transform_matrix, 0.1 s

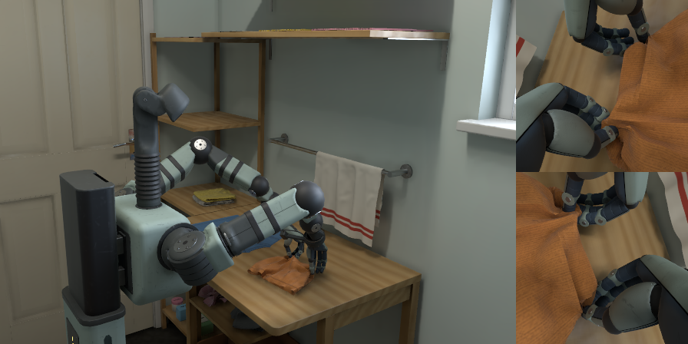R 558 -92 29, -11 -11 -99, 85 50 -15, 5, tips 13 30 104, 17 48 105, 4 48 105, -11 48 102. L 558 19 33, -12 9 -99, -84 52 15, 0, tips 15 -39 102, 18 -51 106, 3 -48 105, -10 -45 102. Base. Camera -437 -1176 726, 56 79 -25, 82 -58 1
right matrix: -0.514 0.851 -0.111 0.558 0.857 0.504 -0.106 -0.092 -0.034 -0.149 -0.988 0.029; gripper: 0.005; thumb: 0.013 0.030 0.104; index: 0.017 0.048 0.105; middle: 0.004 0.048 0.105; ring: -0.011 0.048 0.102
left matrix: -0.533 -0.838 -0.116 0.558 -0.846 0.525 0.093 0.019 -0.017 0.148 -0.989 0.033; gripper: 0.000; thumb: 0.015 -0.039 0.102; index: 0.018 -0.051 0.106; middle: 0.003 -0.048 0.105; ring: -0.010 -0.045 0.102
base: 0.000 0.000 0.000

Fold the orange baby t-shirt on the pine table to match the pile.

right matrix: -0.511 0.855 -0.084 0.560 0.859 0.505 -0.086 -0.093 -0.031 -0.116 -0.993 0.029; gripper: 0.012; thumb: 0.012 0.027 0.105; index: 0.017 0.051 0.104; middle: 0.004 0.051 0.105; ring: -0.011 0.052 0.102
left matrix: -0.532 -0.842 -0.086 0.560 -0.847 0.527 0.075 0.021 -0.018 0.113 -0.993 0.034; gripper: 0.011; thumb: 0.013 -0.027 0.105; middle: 0.003 -0.051 0.106; ring: -0.010 -0.051 0.102
